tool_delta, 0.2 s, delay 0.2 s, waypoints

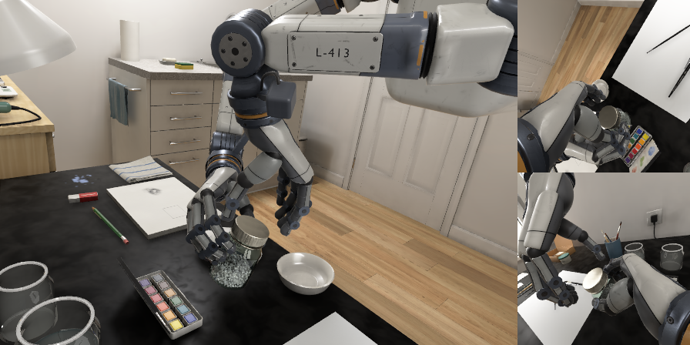R 6 273 430, 55 52 -66, -67 -20 -72, 51, tips 14 14 124, 21 78 125, 3 82 125, -13 80 122, -28 76 109. L 26 228 421, -31 95 1, -90 -29 -31, 71, tips 15 -3 125, 21 -89 125, 4 -90 126, -12 -90 122, -28 -91 108. Camera 401, 4 36 93, 99 -11 0

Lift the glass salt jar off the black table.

R501500499500500500486t502538488i499479495m501486497r501494499l500500500 L500501518501500500491t500495500i500503500m500502499r500499500l501501500
